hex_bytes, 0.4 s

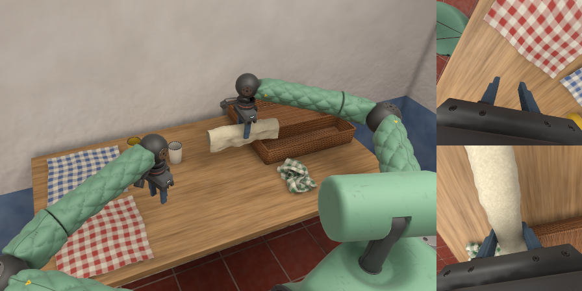R 129 852 1147, 0 100 0, -38 0 93, 48. L -169 896 831, 0 100 0, -76 0 65, 40. Base. Camera 1019, 2 63 78, 100 -4 0

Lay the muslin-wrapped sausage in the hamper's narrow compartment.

3EB84F8088008008009667F8800801800800800A28800800800
